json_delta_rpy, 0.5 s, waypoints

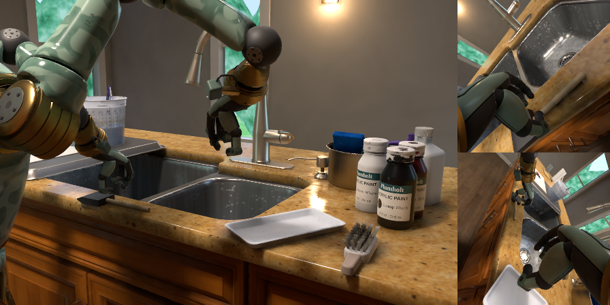R 347 -284 159, 8 1 -100, 46 89 5, 18, tips 14 18 90, 14 61 91, 5 37 62. L 386 23 31, -1 2 -100, -100 -8 0, 16, tips 14 -19 90, 14 -59 92, 5 -37 63. Camera -248 -683 313, 82 54 -21, 55 -84 0

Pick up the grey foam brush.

{"right": {"position": {"x": 0.3, "y": -0.1, "z": -0.1}, "grip": 0.23, "thumb": {"thumb_x": 0.3, "thumb_y": -0.5, "thumb_z": 0.4}, "index": {"index_x": -0.1, "index_y": 0.2, "index_z": 0.1}, "middle": {"middle_x": 0.0, "middle_y": 0.1, "middle_z": -0.5}}, "left": {"position": {"x": 0.4, "y": 4.2, "z": -35.0}, "rotation": {"roll": 0.1, "pitch": 0.0, "yaw": 0.4}, "thumb": {"thumb_x": 0.0, "thumb_y": 0.2, "thumb_z": 0.1}, "index": {"index_x": -0.3, "index_y": 0.3, "index_z": 0.5}, "middle": {"middle_x": 0.0, "middle_y": 0.2, "middle_z": 0.5}}}
